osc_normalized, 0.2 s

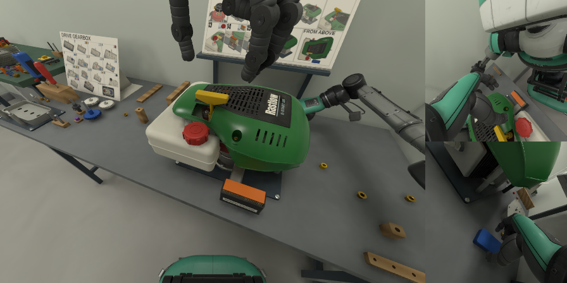R 647 -340 39, 22 4 -97, 5 100 5, 35, tips 15 12 124, 15 81 126, 6 44 74, -10 40 66, -21 39 60. L 351 -5 396, 0 0 -100, 54 84 1, 66, tips 15 -6 125, 24 -87 126, 7 -87 126, -10 -41 66, -21 -39 60. Base. Head 0 35. Camera 183 0 447, 66 0 -75, 0 -100 0

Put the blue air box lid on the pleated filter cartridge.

[0.010, -0.003, -0.031, -0.013, -0.013, -0.014, 0.26, 0.000, 0.000, 0.000, 0.000, 0.000, 0.000, 0.000, 0.000, 0.000, 0.000, 0.000, 0.000, 0.000, 0.000, 0.000, 0.000, 0.000, 0.000, 0.000, 0.000, 0.000, -0.38, 0.000, 0.000, 0.000, 0.000, 0.000, 0.000, 0.000, 0.000, 0.000, 0.000, 0.000, 0.000, 0.000, 0.000, 0.000, 0.000, 0.000, 0.000, 0.000, 0.000]
